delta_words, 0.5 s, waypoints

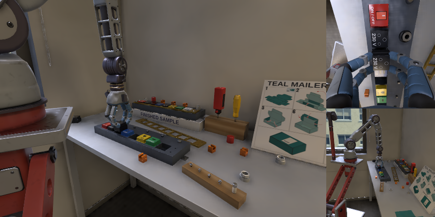R -200 245 689, 0 100 0, 61 0 80, 33, tips 18 -23 146, 18 26 146, -18 26 145, -18 -23 145. Camera 324, 0 25 97, 100 1 0

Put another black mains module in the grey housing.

R left 2 down 7 near 1 cw 1 close 15t500530486i500455475m500459479r500539480
